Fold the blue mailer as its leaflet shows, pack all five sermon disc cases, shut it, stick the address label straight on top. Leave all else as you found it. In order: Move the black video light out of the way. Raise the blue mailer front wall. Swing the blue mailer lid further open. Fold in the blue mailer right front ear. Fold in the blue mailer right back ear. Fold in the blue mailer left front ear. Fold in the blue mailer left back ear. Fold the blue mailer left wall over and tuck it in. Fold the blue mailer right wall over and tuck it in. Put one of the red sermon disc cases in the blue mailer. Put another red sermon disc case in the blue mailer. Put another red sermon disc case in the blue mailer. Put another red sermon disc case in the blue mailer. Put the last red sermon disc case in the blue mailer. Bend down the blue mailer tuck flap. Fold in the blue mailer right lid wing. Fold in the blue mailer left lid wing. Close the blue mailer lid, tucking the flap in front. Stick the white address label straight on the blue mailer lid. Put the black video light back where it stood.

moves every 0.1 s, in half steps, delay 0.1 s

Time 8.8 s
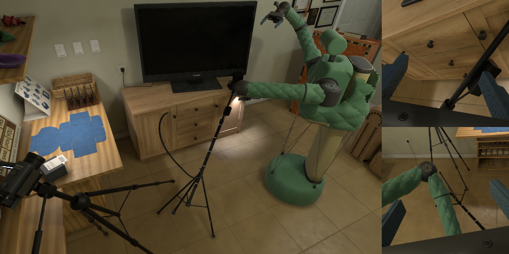C538 R641626729438544435428500569110e753657843 L605795753424541551562571535092e592705628

L538560620499524528500e549558620
L537560618500524526500e548592587
L537560620500524526500e549644549
L534558614498522525500e555670525
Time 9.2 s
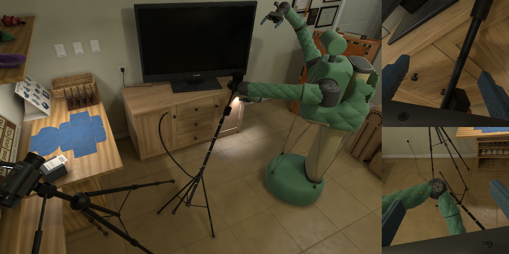C538 R641626729438544435428500569110e753658843 L613808779428527563552582524089e601718651

L523538570499514517500e541618511
L507516525
L497498501
hold
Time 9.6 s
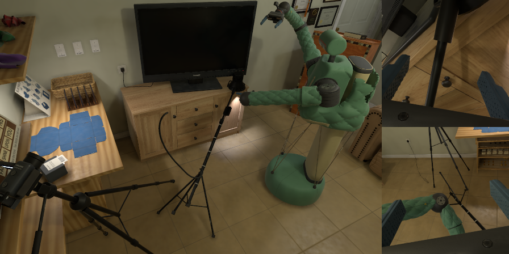C538 R641626728438544435428500569110e753657843 L617815792431520569545587520089e609741654

hold
hold
R502496494 L499496497
L498494495
hold
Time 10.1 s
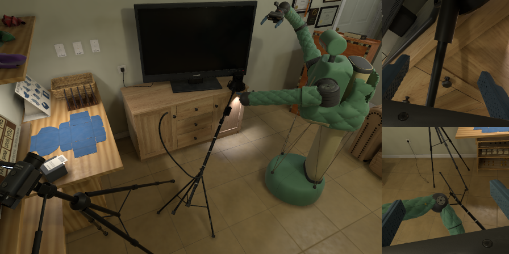C538 R641625728438544435428500569110e753657843 L617815791431520569545587520089e609741654

R504496495
hold
hold
L473502523500500500486e513540495
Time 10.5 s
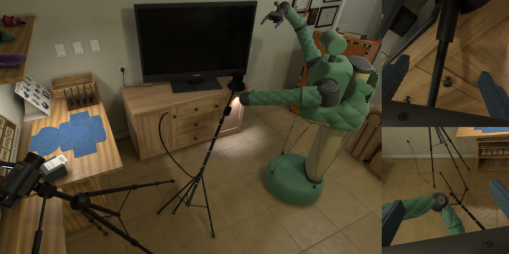C538 R641625728438544435428500569110e753657843 L616815791431520569545587520089e608741653

L445508548500500500473e522548505
L431512556e525530523
L438508554500502500469e524510536
L451508544e522508535
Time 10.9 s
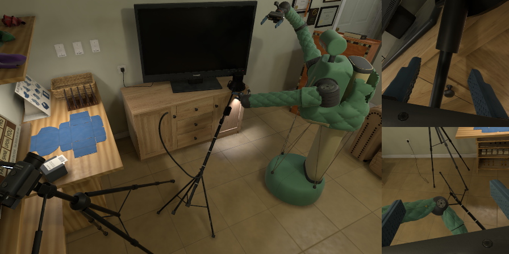C538 R641625728438544435428500569110e753657843 L605817801431521569545587520052e611746655

L466504534e522510531
L482500516e516508520
Le510506513
hold
